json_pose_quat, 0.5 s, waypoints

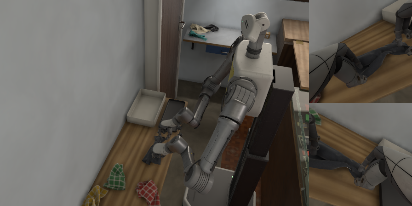R 450 61 35, 3 16 -99, 100 -8 2, 10, tips 16 32 134, 17 70 135, 7 47 81, -11 44 71. L 438 207 35, 3 -17 -98, -100 -3 -2, 13, tips 15 -30 134, 16 -71 136, 7 -47 80, -11 -43 71. Base. Camera 178 1222 1371, 21 -72 -66, -96 -29 1
{"right": {"position": [0.450, 0.061, 0.035], "rotation": [0.048, -0.732, -0.676, -0.068], "gripper": 0.010, "thumb": [0.016, 0.032, 0.134], "index": [0.017, 0.070, 0.135], "middle": [0.007, 0.047, 0.081], "ring": [-0.011, 0.044, 0.071]}, "left": {"position": [0.438, 0.207, 0.035], "rotation": [0.051, 0.715, -0.694, 0.070], "gripper": 0.013, "thumb": [0.015, -0.030, 0.134], "index": [0.016, -0.071, 0.136], "middle": [0.007, -0.047, 0.080], "ring": [-0.011, -0.043, 0.071]}, "base": [0.000, 0.000, 0.000]}

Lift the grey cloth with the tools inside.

{"right": {"position": [0.453, 0.060, 0.013], "rotation": [0.046, -0.739, -0.668, -0.066], "gripper": 0.011, "thumb": [0.015, 0.032, 0.134], "middle": [0.007, 0.047, 0.080]}, "left": {"position": [0.439, 0.205, 0.014], "rotation": [0.039, 0.720, -0.689, 0.072]}}
